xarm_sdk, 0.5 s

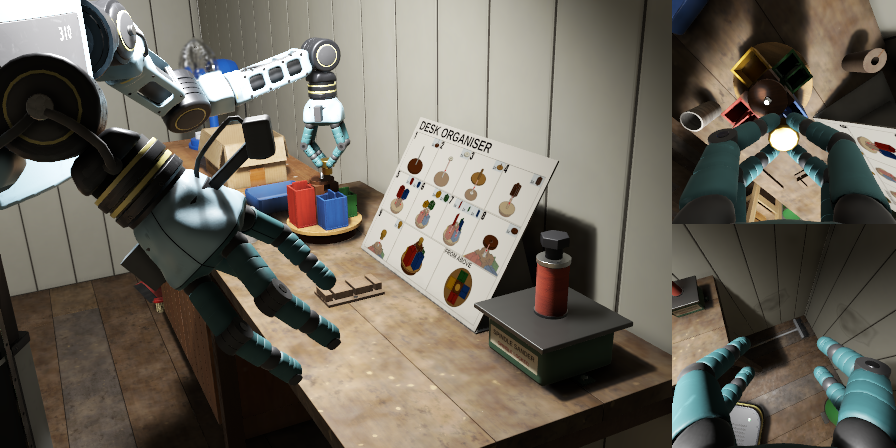R 471 -357 330, 68 10 -73, 15 -99 0, 69, tips 19 -42 131, 19 43 131, -19 42 131, -19 -42 131. L 352 640 180, 1 -2 -100, 99 -14 1, 5, tips 19 10 130, 19 -12 130, -19 -12 130, -19 11 130. Base. Camera 559 -804 567, -13 93 -34, 99 11 -5
right.set_servo_cartesian([471.3, -356.7, 329.8, -179.7, -43.2, 8.2])
right.set_gripper_position(523)
right.move_thumb(19.2, -42.4, 130.6)
right.move_index(18.6, 42.5, 131.3)
right.move_middle(-18.6, 42.4, 131.3)
right.move_ring(-18.6, -41.8, 131.2)
left.set_servo_cartesian([352.5, 640.0, 180.0, 179.5, 0.8, 82.1])
left.set_gripper_position(40)
left.move_thumb(19.5, 9.8, 129.8)
left.move_index(18.6, -11.7, 130.0)
left.move_middle(-18.6, -12.3, 129.8)
left.move_ring(-18.6, 11.5, 130.0)
base.move(0.0, 0.0, 0.0)

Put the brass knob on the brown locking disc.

right.set_servo_cartesian([471.4, -356.6, 329.8, -179.6, -43.1, 8.1])
right.set_gripper_position(526)
right.move_thumb(19.1, -42.8, 130.6)
right.move_index(18.6, 42.4, 131.2)
right.move_middle(-18.6, 42.6, 131.3)
right.move_ring(-18.6, -42.9, 131.2)
left.set_servo_cartesian([334.3, 675.0, 177.2, 180.2, 0.2, 89.9])
left.set_gripper_position(0)
left.move_thumb(18.2, 4.3, 127.8)
left.move_index(18.6, -3.5, 126.9)
left.move_middle(-18.6, -4.2, 126.8)
left.move_ring(-18.6, 3.4, 126.8)
base.move(-0.1, 0.1, 0.0)
